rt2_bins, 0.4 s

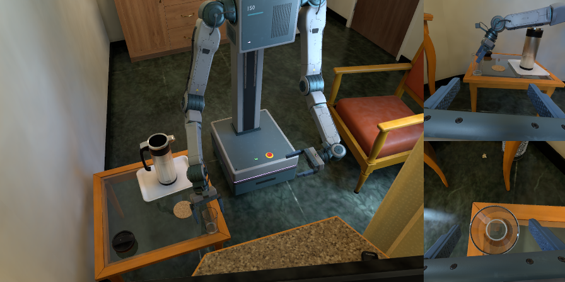R 636 -461 517, 49 7 -87, 14 -99 0, 110. L 565 -30 608, -5 -99 -11, -100 5 0, 110. Camera 1348 -585 1692, -69 16 -70, 28 96 -6

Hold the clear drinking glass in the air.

0 134 128 119 128 128 128 0 128 128 128 128 128 128 0
